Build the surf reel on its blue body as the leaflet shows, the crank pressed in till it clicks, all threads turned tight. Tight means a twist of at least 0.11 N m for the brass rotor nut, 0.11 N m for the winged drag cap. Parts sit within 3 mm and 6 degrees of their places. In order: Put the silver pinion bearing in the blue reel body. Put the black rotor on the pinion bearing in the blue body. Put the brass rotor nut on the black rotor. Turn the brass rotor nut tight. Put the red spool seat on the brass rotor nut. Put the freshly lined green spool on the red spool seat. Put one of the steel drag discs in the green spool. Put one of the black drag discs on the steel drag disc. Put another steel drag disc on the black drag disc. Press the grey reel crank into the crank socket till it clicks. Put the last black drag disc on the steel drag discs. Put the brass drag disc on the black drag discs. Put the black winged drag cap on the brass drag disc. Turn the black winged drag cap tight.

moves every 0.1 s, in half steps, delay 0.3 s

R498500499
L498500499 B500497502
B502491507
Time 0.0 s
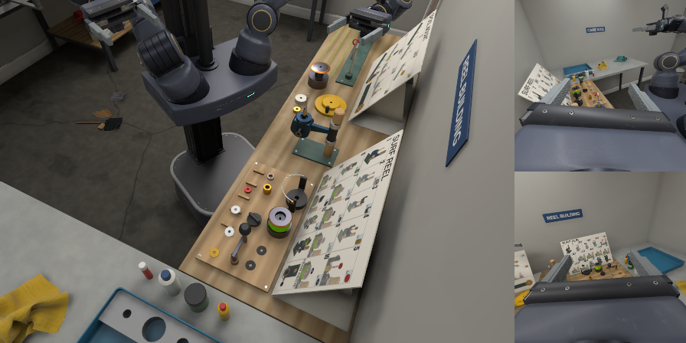C552 R431593423569507428428502431110e389607541 L562613457423507436437515577110e559571542

L497498498 B504481513
B506471520
B507462526
B509454532
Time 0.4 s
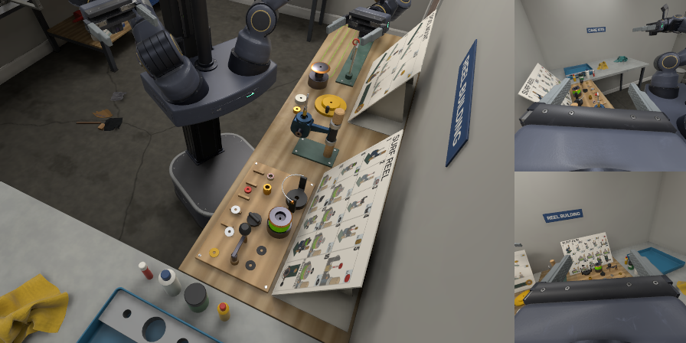C552 R431593422570507428428502430110e388607540 L562613457424507435437515576110e557571542

B511447537
B512441542
B513436545
R500500500 B514432548
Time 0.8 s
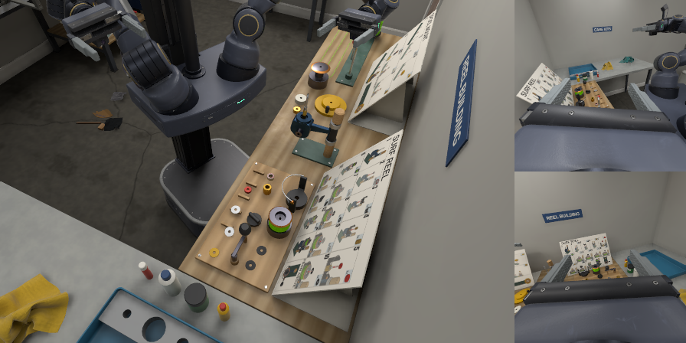C552 R427593409574507434433502425110e376607523 L556613453429507430432515571110e545571538

B515430550
B515431548
B515432548
B514434547
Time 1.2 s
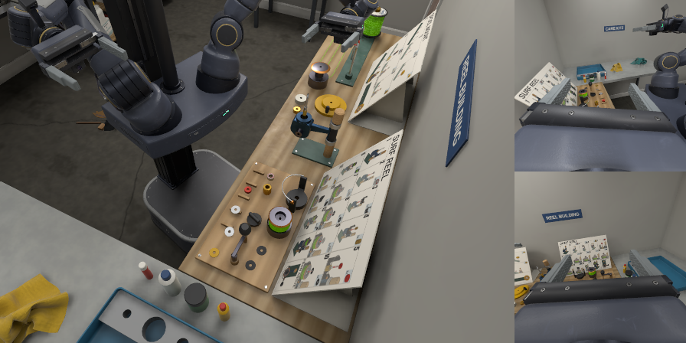C552 R424593386582507444444502417110e358607492 L545613446439507421423515562110e524571528

B514435546
B513440542
B511448536
B509454532
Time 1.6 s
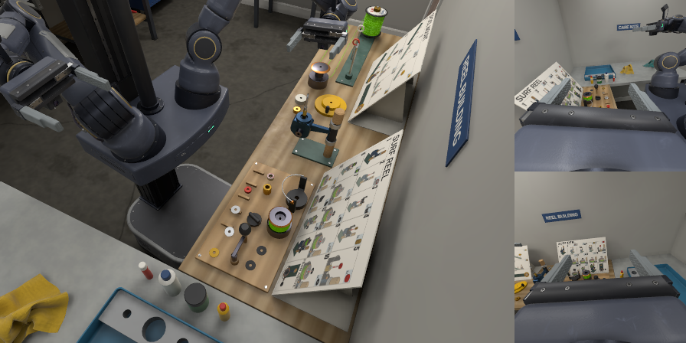C552 R423593359590507456456502410110e344607456 L535613436450507414415515550110e503571515

B507462527
B505472520
B504481513
B502490507
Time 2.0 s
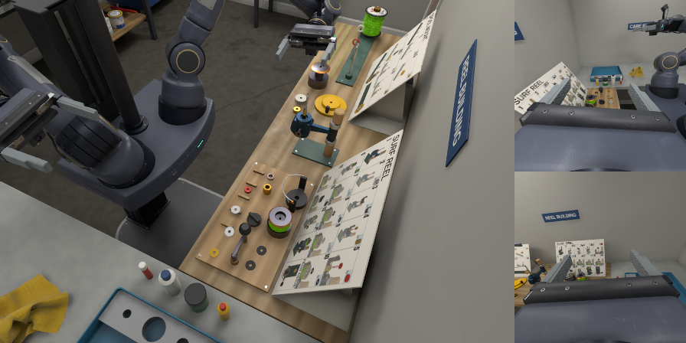C552 R426594338594507466466502406110e336607425 L528613427460507409410515541110e487571502

hold
hold
hold
hold
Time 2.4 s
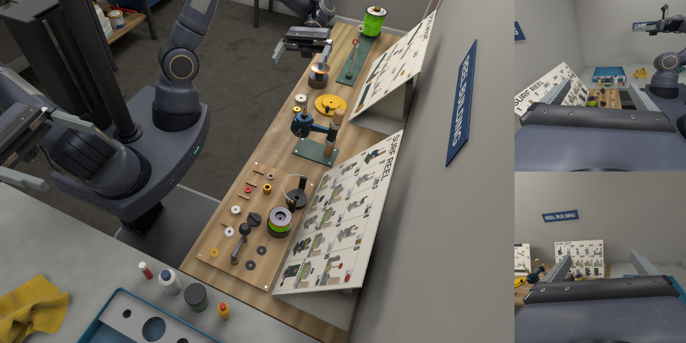C552 R427594330595507471470502405110e334607413 L526613423464507407408515537110e481571496

hold
hold
hold
hold
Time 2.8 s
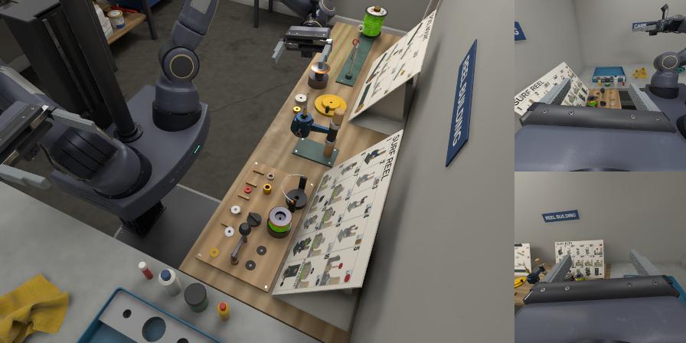C552 R427593330595507470470502405110e334607414 L526613424464507407408515537110e481571497

L500500496
L502502488502498501500
L507504476502494504500
L509504464504492505500
L511506453504490505500
L511510444505488507500
L513512436508486509500e508502493
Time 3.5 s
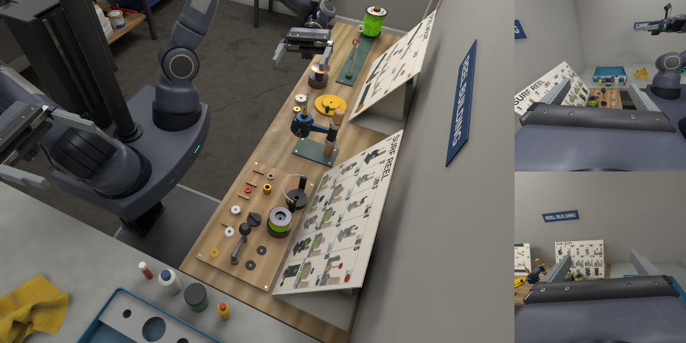C552 R427593330595507470470502405110e334607414 L527614422465507406407514535110e482571496

L515512430509482512500e508502493
L513516422509480512500e510502490
L510518418510478515500e511500485
L507522416513478517500e512500484
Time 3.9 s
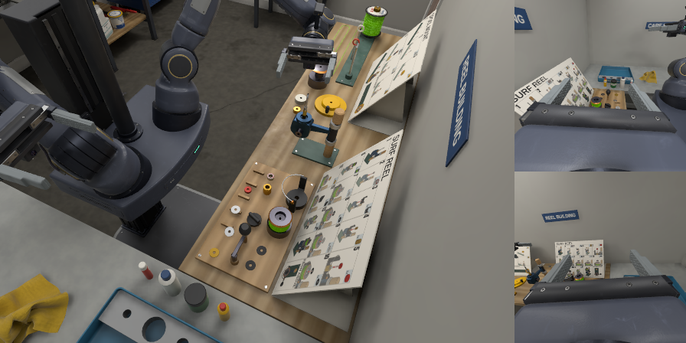C552 R427593330595507470470502405110e334607414 L529616410473510404404508528110e484571494

L502524416515476518500e512500484
L498528416516474521500e511500481
L491532419518472522500e510500478
L484538424519472523500e511500476
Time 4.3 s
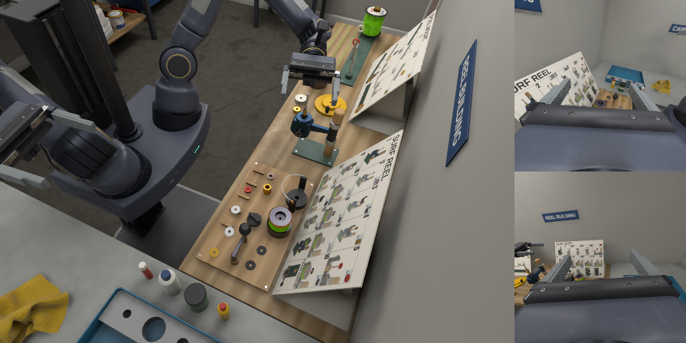C552 R427593330595507470470502405110e334607414 L532619396484514402401497516110e486572492

L475540431522472522500e512498475
L469544441523470520500e510498474
L462548450525470521500e509498473
L457552462526470519500e508498470
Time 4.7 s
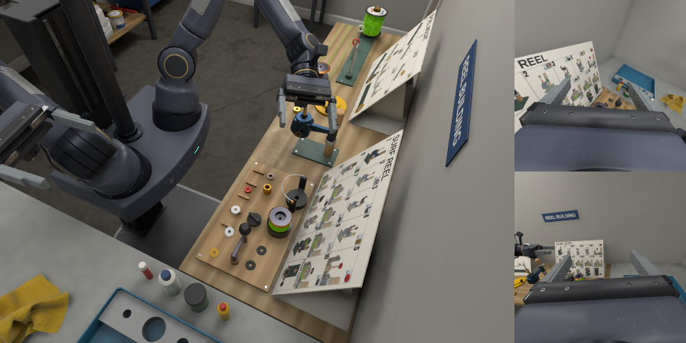C552 R427593330595507470470502405110e334607414 L530627376501526403402480494110e489572487

L457550475528470516500e508498470
L451550488527472513500e507498472
L448550498528472511500e505498471
L453546510528472507500e504498470
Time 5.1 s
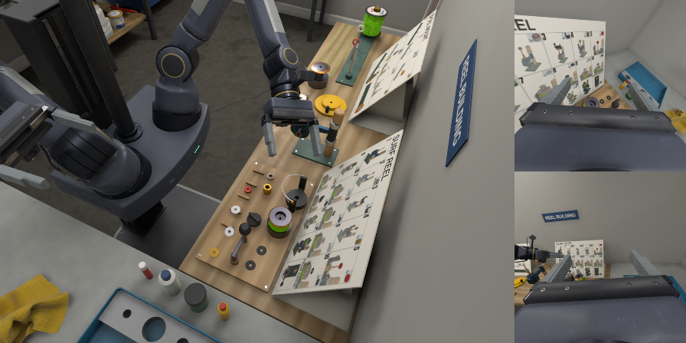C552 R427594330595507470470502405110e334607414 L523637365515543411410469469110e491572481

L451544521529474505500e502496469
L455538527527476502500e503496471
L459532532524478498500e502498473
L463526536524478495500e502498473
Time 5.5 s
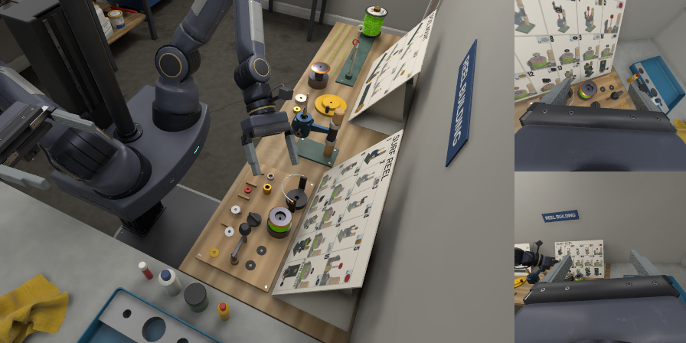C552 R427594330595507470470502405110e334607414 L514646364526559424420469448110e493572475

L468518539522480494500e501498478
L474514538517482494500e500498479
L478510534516486493500e499500481
L482506531513488494500e500500484
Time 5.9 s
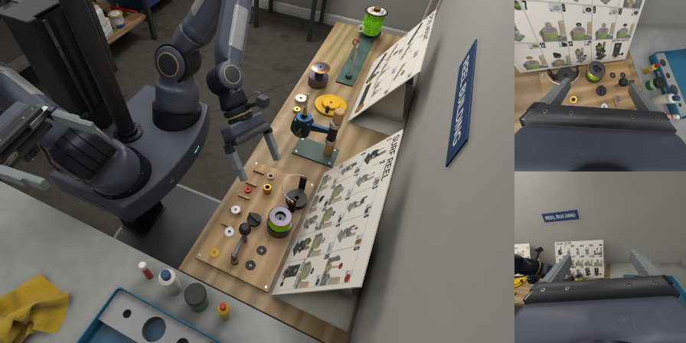C552 R427594330595507470470502405110e334607414 L504654371539573444432482429110e493571470

L487504527510490494500e501500487
L490502522507492495500e500498488
L493500517507494495500e499500490
L497498510
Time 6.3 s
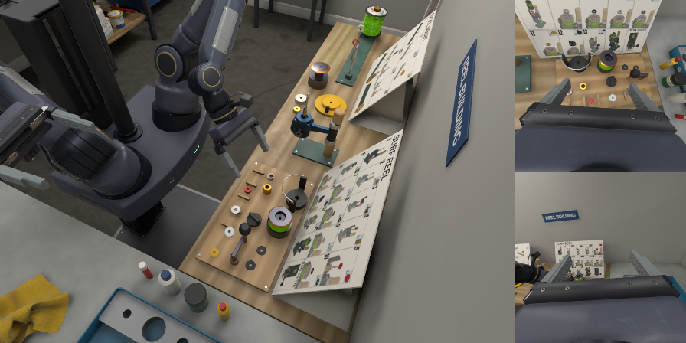C552 R427594330595507470470502405110e334607414 L499656378548576456439493421110e493571466

hold
hold
L500500500
hold
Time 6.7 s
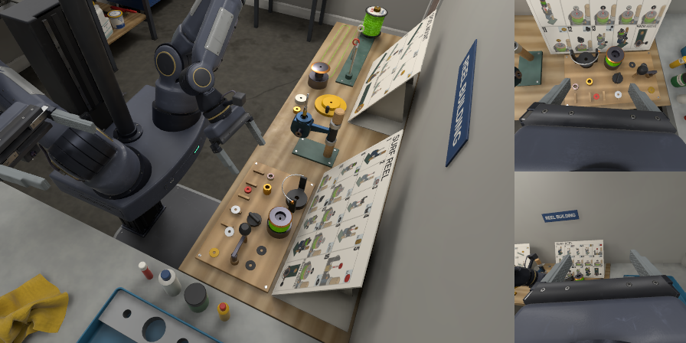C552 R427594330595507470470502405110e334607414 L497656382553577463443500418110e493570464

L502502501500500500460
L511522509502500501460
L525546521502502501460
L539570532501504503460
L549586540502504504460
L551592541502504504461e555552513
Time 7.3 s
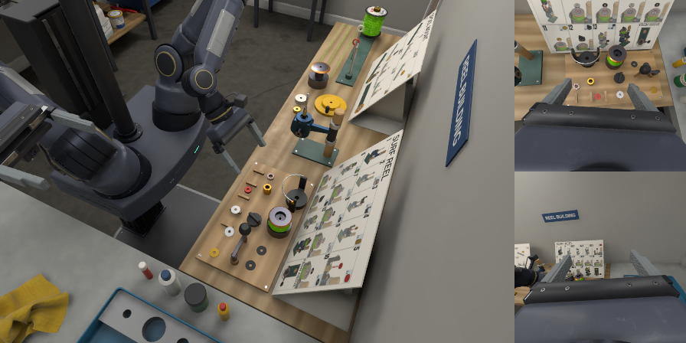C552 R427594330595507470470502405110e334607414 L499659383553577464443500418099e494571464

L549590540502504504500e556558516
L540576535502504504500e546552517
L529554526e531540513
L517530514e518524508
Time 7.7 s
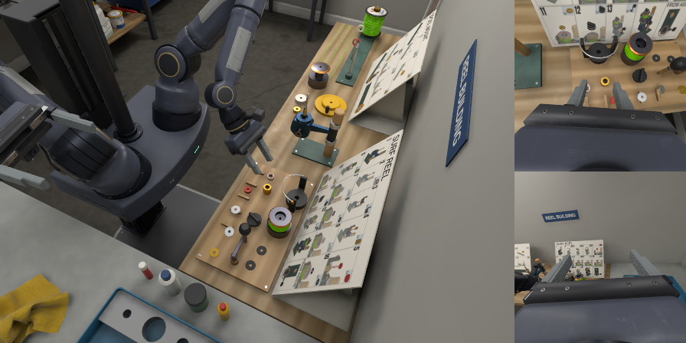C552 R427594330595507470470502405110e334607414 L509677391550579464441500419041e502579466

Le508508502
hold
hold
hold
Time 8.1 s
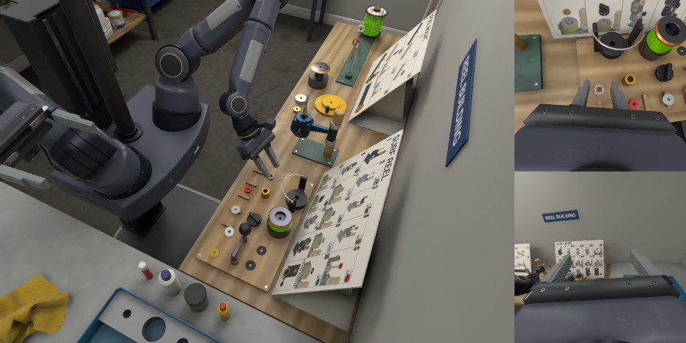C552 R427594330595507470470502405110e334607414 L514687395548580464440500420038e510587469

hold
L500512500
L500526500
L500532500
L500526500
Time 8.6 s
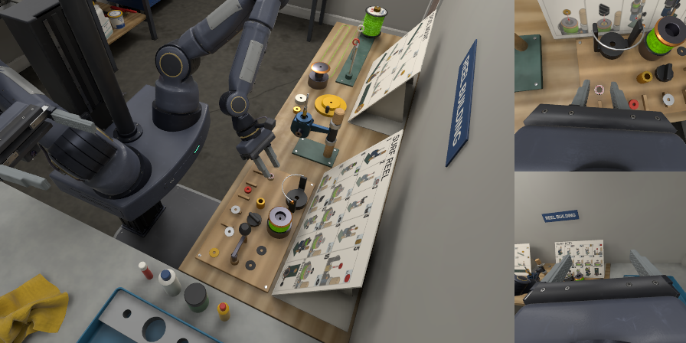C552 R427594330595507470470502405110e334607414 L514687395548580464440500420038e510587469

hold
L499504502
L499500502
L499500502502500501479
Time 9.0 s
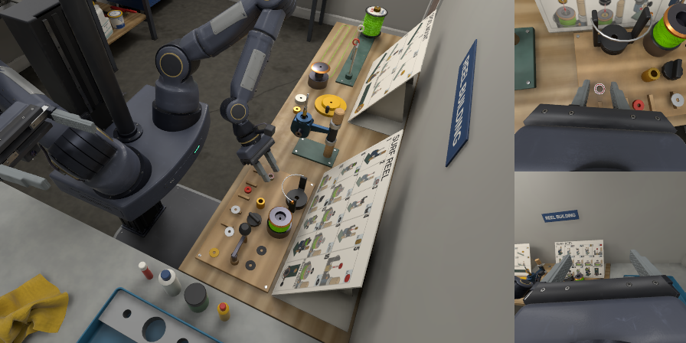C552 R427594330595507470470502405110e334607414 L514693395548580464440500420038e514593467

L500500500
hold
hold
hold
hold
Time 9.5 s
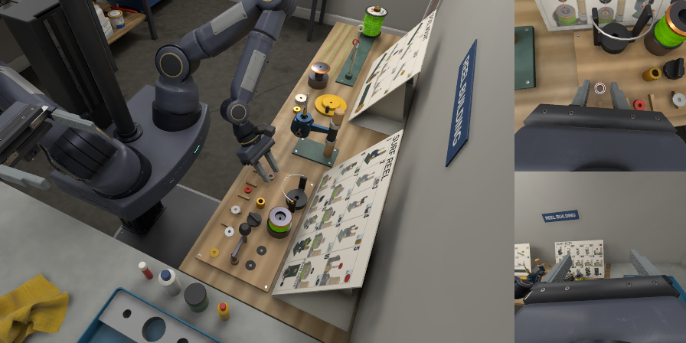C552 R427594330595507470470502405110e334607414 L514693395548580464440500420038e514593466

hold
hold
hold
L500498500498500499496
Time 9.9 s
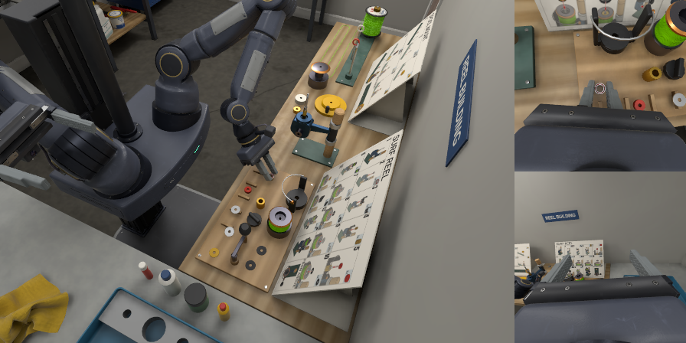C552 R427594330595507470470502405110e334607414 L514693395548580464440500420021e514593466

hold
hold
L502472508
L508444518500498500500
L518420538500494500500
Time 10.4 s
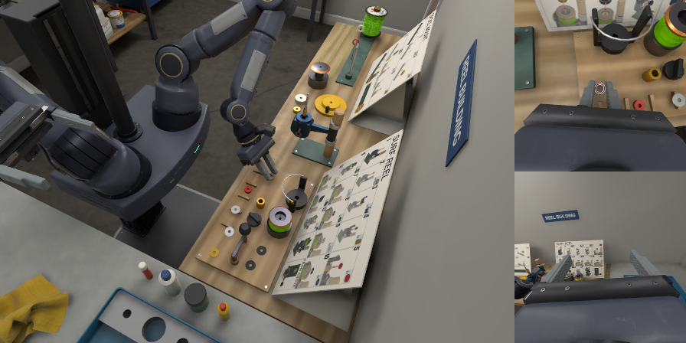C552 R427594330595507470470502405110e334607414 L514693395548580464440500420021e514593466

L526414554502492501500
L533408563500490500500
L534410566500490500500
L534412566500490500500
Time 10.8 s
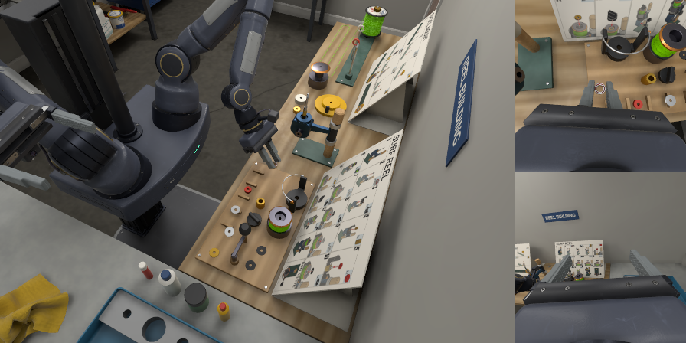C552 R427594330595507470470502405110e334607414 L517681401549580465442500419021e506583473

L534410566500490500500
L533410563500490500500
L531412562502490501500
L532416560502492501500
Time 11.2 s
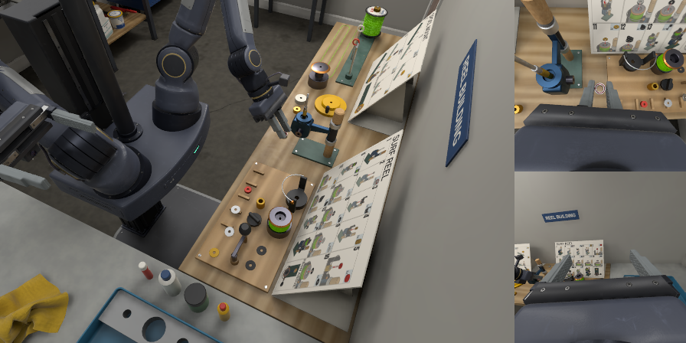C552 R427593330595507470470502405110e334607414 L524663414551580468448500415021e479565487

L532414560500492500500
L525428549500494500500
L517448535500496500500
L510472519
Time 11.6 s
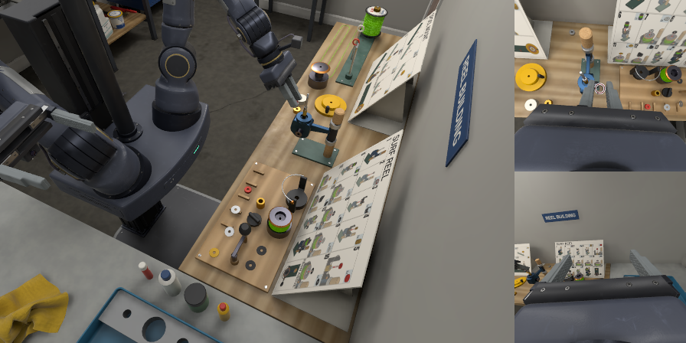C552 R427593330595507470470502405110e334607414 L531644427553580472454500411021e453558490

L503490506500498500500
hold
hold
hold
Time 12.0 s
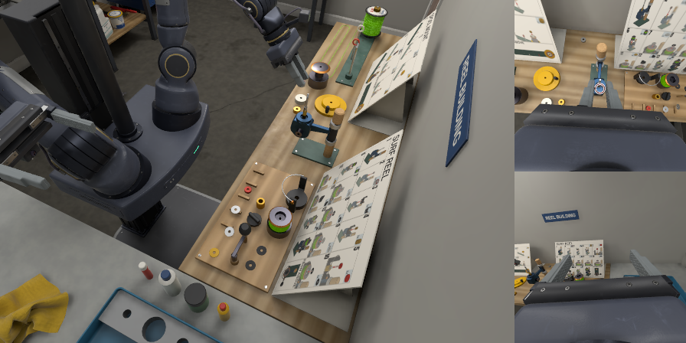C552 R427593330595507470470502405110e334607414 L535635434554580474456500410021e443557489

hold
L518506489
L533516482
L532534484
L518546492500500500500
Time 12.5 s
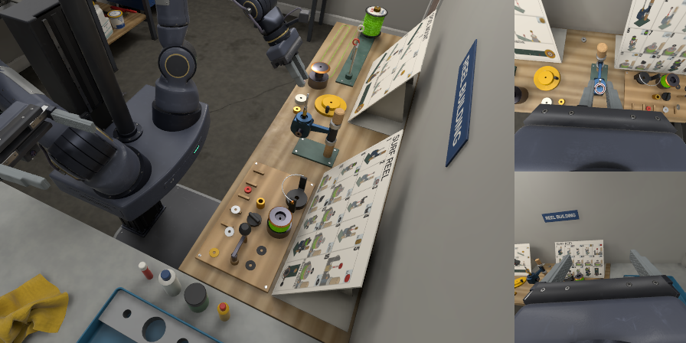C552 R427593330595507470470502405110e334607414 L535634434554580474457500410021e443557489

L505558499
L500564500
L498558499
L499544497
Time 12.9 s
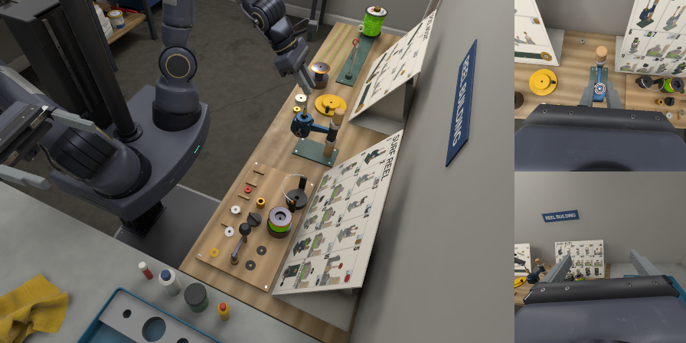C552 R427593330595507470470502405110e334607414 L540641431554580474457500410021e454558490

L498524499
hold
L500500500
hold
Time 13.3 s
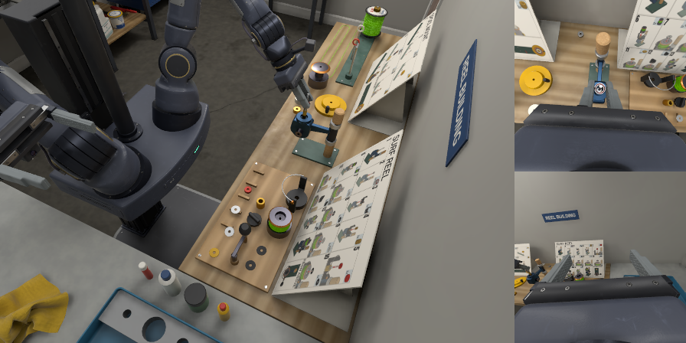C552 R427593330595507470470502405110e334607414 L540652431554580474457500410021e463560490

hold
hold
L500500500
L500504500
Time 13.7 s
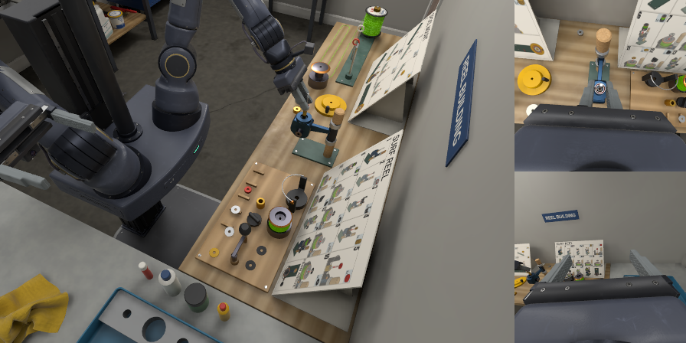C552 R427593330595507470470502405110e334607414 L540654431554580474457500410021e463561490

L500508500
L500510500
L500510500
L498508499
hold
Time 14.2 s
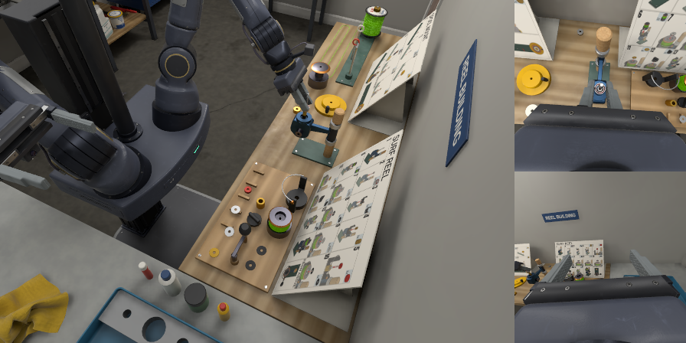C552 R427593330595507470470502405110e334607414 L540655431554580474457500410021e464561490

hold
L500500500
hold
L500508500
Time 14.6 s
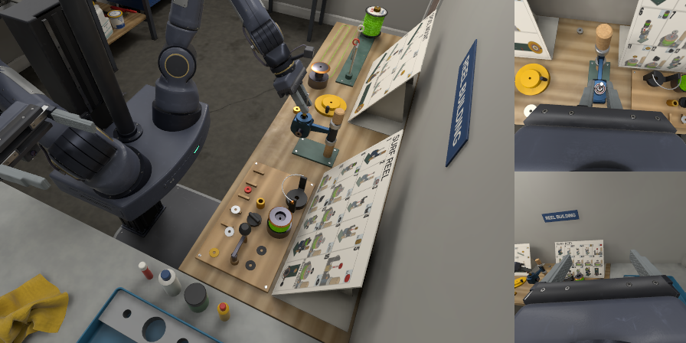C552 R427593330595507470470502405110e334607414 L540656431554580474457500410021e465561490

L500522500
L500532500
L500532500
L500522500
hold
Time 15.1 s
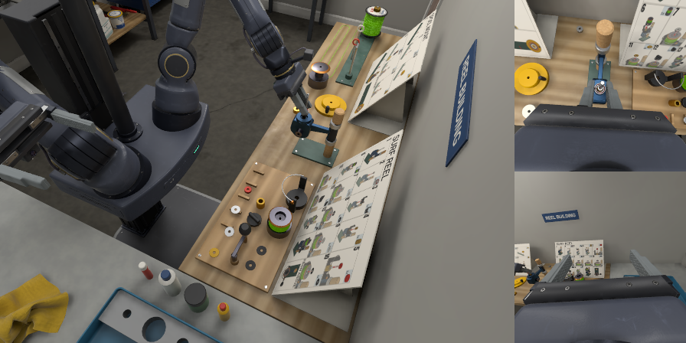C552 R427593330595507470470502405110e334607414 L540658431554580474457500410021e467562490

hold
hold
L500500500500500500510
L500500500500500500509
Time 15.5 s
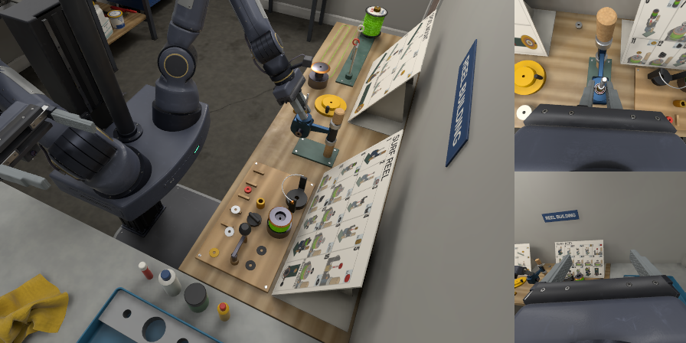C552 R427593330595507470470502405110e334607414 L540663431554580474457500410021e471563490

hold
hold
hold
hold
hold
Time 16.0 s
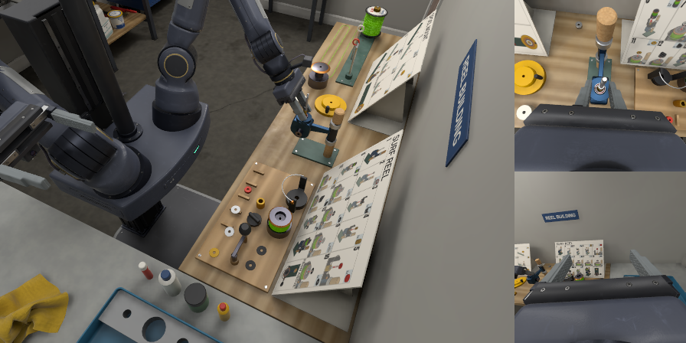C552 R427593330595507470470502405110e334607414 L540663431554580474457500410030e471563490

hold
L485478505
L471458511
L457438510
L454438496500500500540
L459452463500500500540
L470478428500500500540
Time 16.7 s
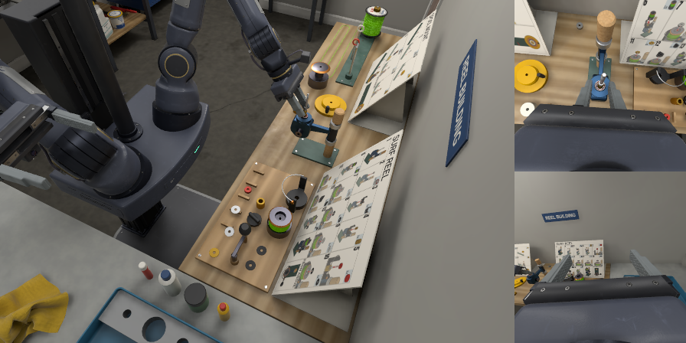C552 R427593330595507470470502405110e334607414 L537659432554580474457500410030e465561490

L487500407500500500540
L496512399500500500540e614528490
L503522398500500500540e629536472
L505530399498500499531
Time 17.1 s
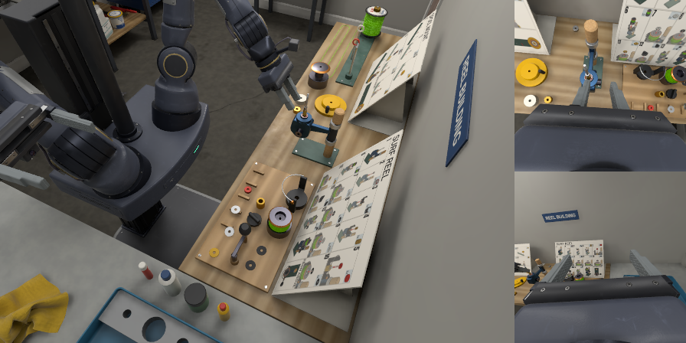C552 R427593330595507470470502405110e334607414 L530650428555580474457500410037e456559490

L508532398
L508532401
L507534400
L506538405
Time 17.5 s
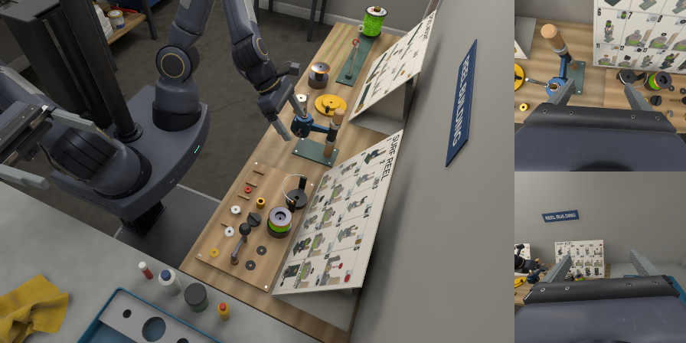C552 R427593330595507470470502405110e334607414 L529654405555580474457500410102e480566484

L506552418
L505564438
L502564464
L501550487
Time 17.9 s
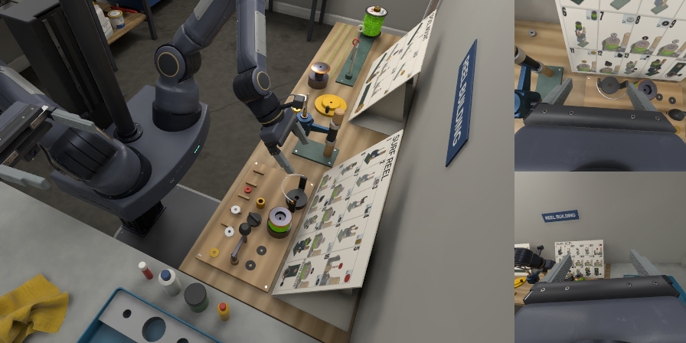C552 R427594330595507470470502405110e334607414 L530661384555580474457500410104e498575466

L498526499
hold
hold
hold
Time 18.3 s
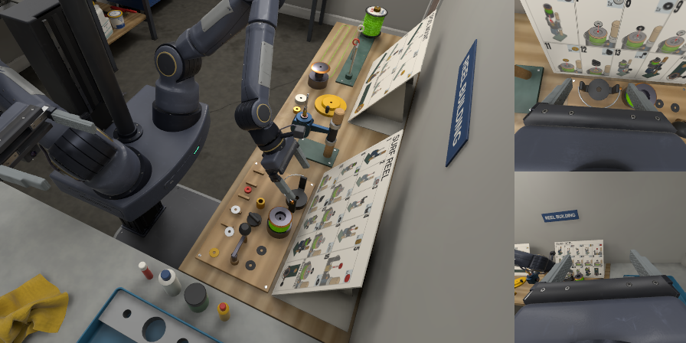C552 R427594330595507470470502405110e334607414 L531673375555580474457500410104e506583454

hold
hold
hold
L501498503
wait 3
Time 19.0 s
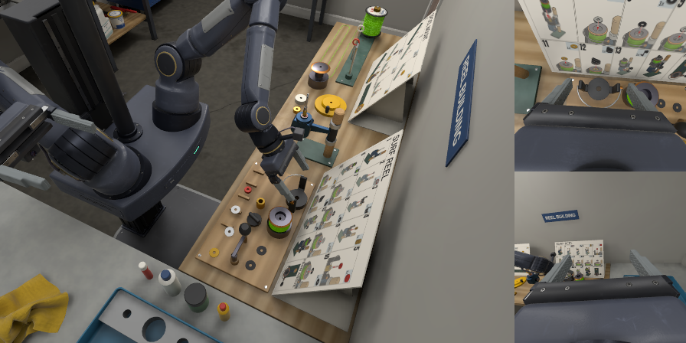C552 R427594330595507470470502405110e334607414 L531675375555579474457500410104e506583454

L497516501e512514495
L497536501
L499554502
L500556500
L500550500
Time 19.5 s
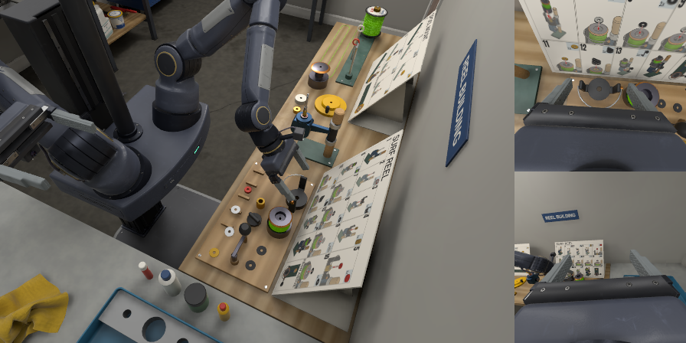C552 R427594330595507470470502405110e334607414 L531675375555579474457500410104e507584454

L500536500
L499520502
hold
hold
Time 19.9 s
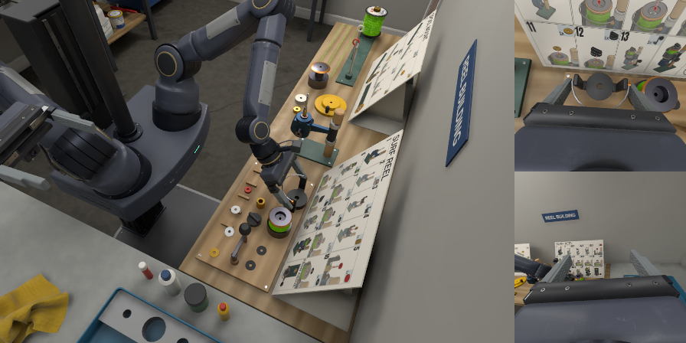C552 R427594330595507470470502405110e334607414 L531687375555579474457500410104e511591450

L500498500500500500478
hold
hold
hold
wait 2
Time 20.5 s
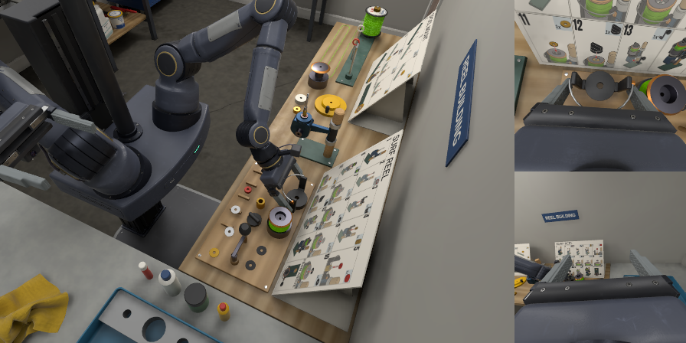C552 R427594330595507470470502405110e334607414 L531690375555579474457500410104e512593449

hold
hold
L499472509500500500490
L501442519
L503420539
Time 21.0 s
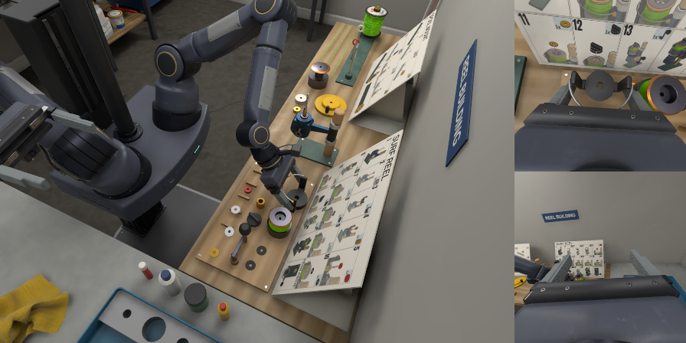C552 R427594330595507470470502405110e334607414 L531690375555579474457500410090e512593449

L507410557
L508406567
L507406568
L508408567
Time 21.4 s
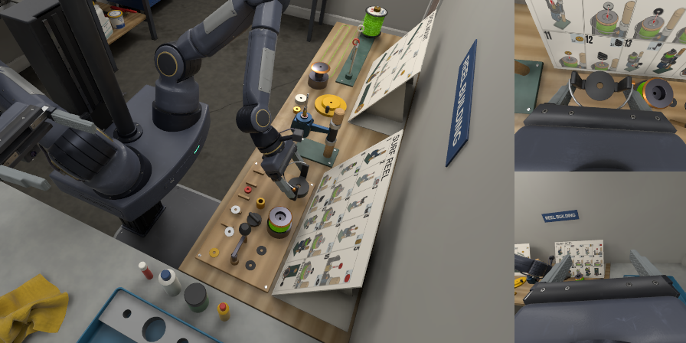C552 R427594330595507470470502405110e334607414 L532678381555579474457500410090e508585455

L510408568e418452582
L508410567
L510408568
L508408567
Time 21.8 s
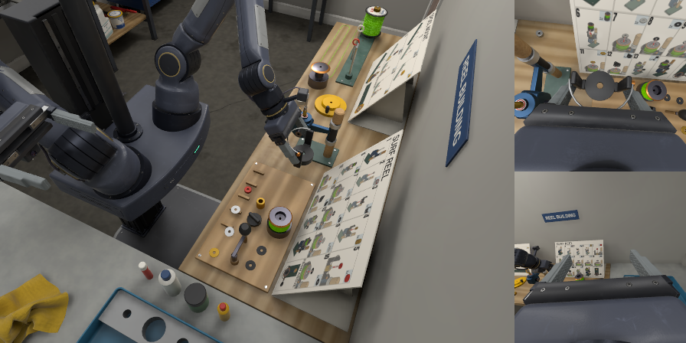C552 R427594330595507471470502405110e334607414 L533658395555579474457500410090e493571473

L509412572
L511434582
L512456592
L512478592
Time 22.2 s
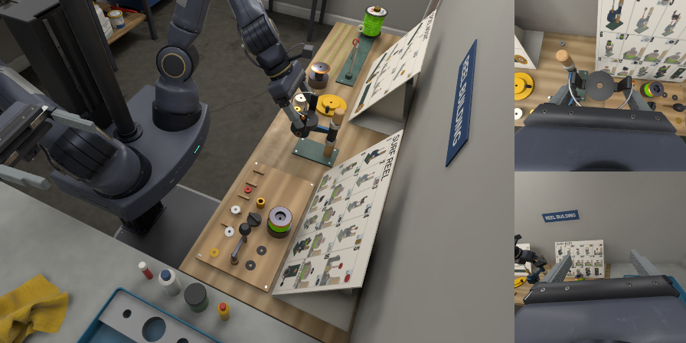C552 R427593330595507470470502405110e334607414 L535639409555579474457500410090e473563487

L509496577
L506524550
L502548520
L500562504
